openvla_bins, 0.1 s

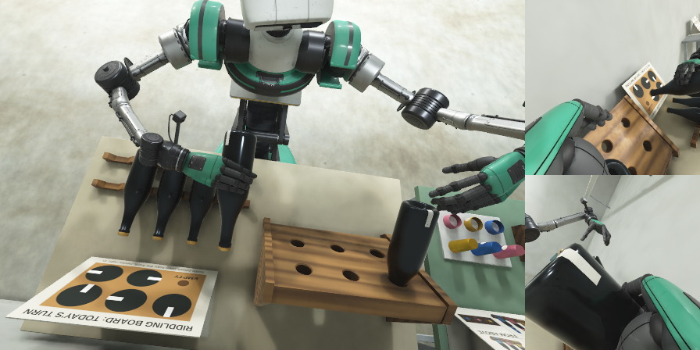R -65 1 685, 64 34 69, 71 9 -70, 83, tips 13 -2 124, 21 99 126, 4 92 125, -13 93 122, -28 95 107. L 401 17 573, -57 22 79, 64 -49 59, 96, tips 15 11 123, 21 -105 125, 4 -105 126, -12 -106 122, -28 -102 104. Base. Camera 950, 10 -39 -92

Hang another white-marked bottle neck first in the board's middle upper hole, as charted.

149 131 123 132 140 130 180 128 128 128 128 128 128 128 128 128 128 128 128 128 128 128 128 128 128 128 128 128 255 128 128 128 128 128 128 128 128 128 128 128 128 128 128 128 128 128 128
